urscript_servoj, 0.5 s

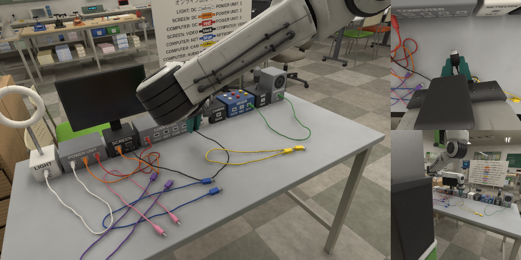R joints -76 64 105 102 -53 -73 -42, 750 122 892, 21 3 -98, 15 -99 0, 19. Torso joints 552. Base. Camera 38 461 1371, 76 -37 -53, -48 -88 -7
servoj([-1.3222, 1.1250, 1.8358, 1.7845, -0.9285, -1.2685, -0.7412])
rq_move(204)
set_torso([0.552])
set_base([0.000, 0.000, 0.0000])

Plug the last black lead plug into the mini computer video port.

servoj([-1.3263, 1.1638, 1.7911, 1.4235, -1.1418, -1.0943, -0.2133])
rq_move(255)
set_base([0.000, 0.000, 0.0002])
